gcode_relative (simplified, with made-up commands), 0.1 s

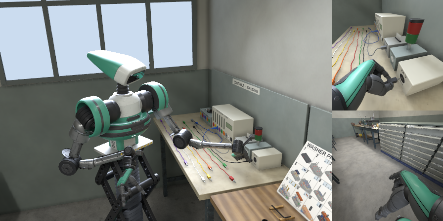R 277 -196 91, 60 0 -80, -1 -100 -1, 72, tips 15 -12 123, 15 106 124, 6 43 74, -10 40 66, -22 39 60. L 468 515 58, 31 50 -81, 85 -53 0, 2, tips 16 -35 125, 16 -59 126, 7 -45 62, -10 -43 56, -22 -42 51. Base. Camera 1170 -859 850, -67 68 -30, 72 69 -5

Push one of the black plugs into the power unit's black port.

T1 G91 G1 X0.0 Y0.0 Z0.0 A0.0 B0.0 C0.0 S71.5
T2 G91 G1 X0.7 Y2.4 Z0.1 A0.0 B0.0 C0.0 S0.0
